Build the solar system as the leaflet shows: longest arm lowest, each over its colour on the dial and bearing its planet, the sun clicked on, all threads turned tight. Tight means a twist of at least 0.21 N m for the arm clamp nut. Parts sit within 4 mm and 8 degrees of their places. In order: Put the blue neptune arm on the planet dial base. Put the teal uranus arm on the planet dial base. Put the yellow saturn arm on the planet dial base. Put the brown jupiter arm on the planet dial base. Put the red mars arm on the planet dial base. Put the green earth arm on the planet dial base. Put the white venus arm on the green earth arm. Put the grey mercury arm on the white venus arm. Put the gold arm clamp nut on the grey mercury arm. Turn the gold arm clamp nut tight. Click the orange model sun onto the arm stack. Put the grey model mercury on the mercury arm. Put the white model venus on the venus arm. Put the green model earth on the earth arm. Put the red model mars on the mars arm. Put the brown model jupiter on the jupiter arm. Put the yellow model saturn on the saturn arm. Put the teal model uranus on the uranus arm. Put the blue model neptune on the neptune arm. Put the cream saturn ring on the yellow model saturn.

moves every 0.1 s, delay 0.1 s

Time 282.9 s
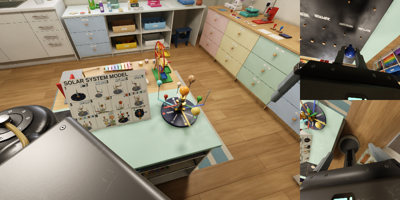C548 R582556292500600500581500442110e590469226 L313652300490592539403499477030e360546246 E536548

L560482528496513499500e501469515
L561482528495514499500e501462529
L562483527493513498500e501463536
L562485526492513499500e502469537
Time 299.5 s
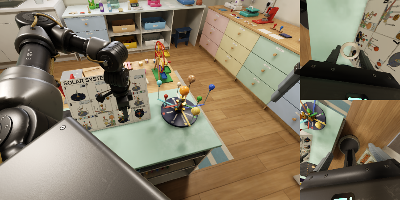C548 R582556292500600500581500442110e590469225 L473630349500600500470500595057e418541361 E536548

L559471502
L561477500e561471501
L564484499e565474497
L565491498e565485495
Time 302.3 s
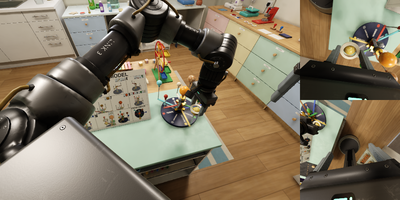C548 R582556292500600500581500442110e590469225 L555623346500600500470500595057e498530352 E536548

L500505499
L500505500
L500505500
L500504500
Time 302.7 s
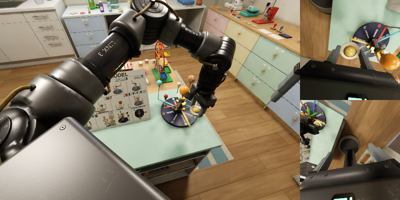C548 R582556292500600500581500442110e590469226 L555625346500600500470500595057e498531352 E536548

L500503500
L500502500
hold
hold
L500501500500500500512
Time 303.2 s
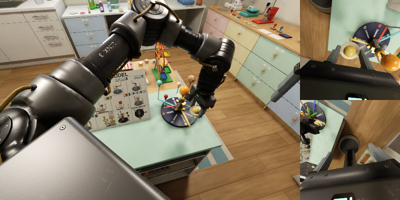C548 R582556292500600500581500442110e590469226 L555627346500600500470500595057e499532352 E536548

hold
hold
hold
L500497499
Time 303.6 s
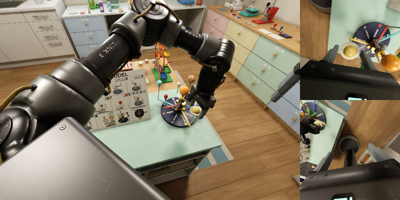C548 R582556292500600500581500442110e590469225 L555627346500600500470500595069e499532352 E536548

L499494499
L495489499
L487484498
L475479497500500500503
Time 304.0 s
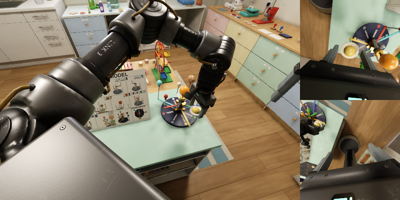C548 R582556292500600500581500442110e590469226 L553624345500600500470500595069e498531352 E536548

L462476495
L451476493500500500505e457478512
L443476491
L439478491
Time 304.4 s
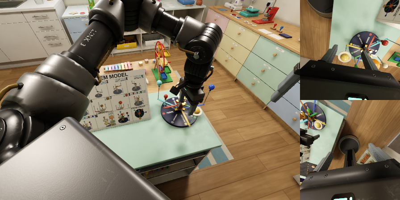C548 R582556292500600500581500442110e590469225 L537614343501600501470500595074e484524357 E536548

L437479490
L441482491499500501503
L447486492
L457491493e462491498
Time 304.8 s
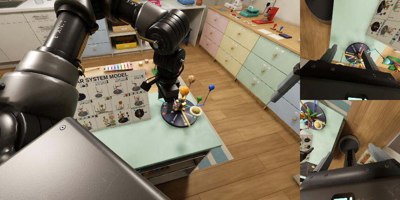C548 R582556292500600500581500442110e590469226 L513606339501600500470500595077e461517360 E536548

L471495495e475491496
L484498497e487492496
L493499499500500501500
hold
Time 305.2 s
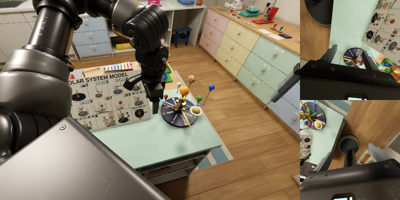C548 R582556292500600500581500442110e590469226 L502604337501600500470500595077e449514359 E536548

hold
hold
hold
hold
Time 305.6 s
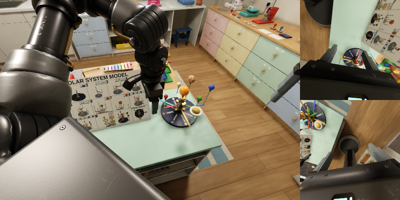C548 R582556292500600500581500442110e590469225 L502604337500600500470500595077e449513359 E536548

hold
hold
hold
hold
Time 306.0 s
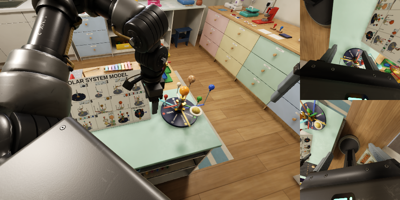C548 R582556292500600500581500442110e590469226 L502604337500600500470500595077e449513359 E536548

done
